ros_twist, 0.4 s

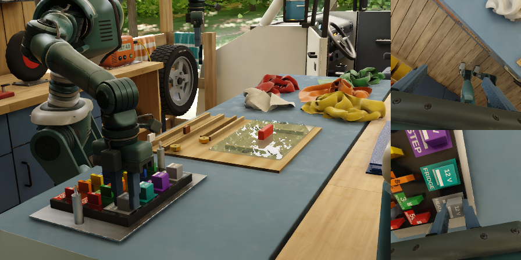R 294 -747 44, 0 0 -100, 89 -46 1, 27. L 411 325 232, 0 0 -100, 0 -100 0, 110. Base. Camera 468 -1590 435, -4 96 -29, 100 3 -3

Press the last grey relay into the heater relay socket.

right_twist: {linear: {x: 0.000, y: 0.000, z: 0.005}, angular: {x: 0.00, y: 0.00, z: 0.01}}
right_gripper: {position: 0.044}
left_twist: {linear: {x: 0.000, y: 0.000, z: 0.000}, angular: {x: 0.00, y: 0.00, z: 0.00}}
left_gripper: {position: 0.110}
cmd_vel: {linear: {x: 0.000, y: 0.000}, angular: {z: 0.000}}
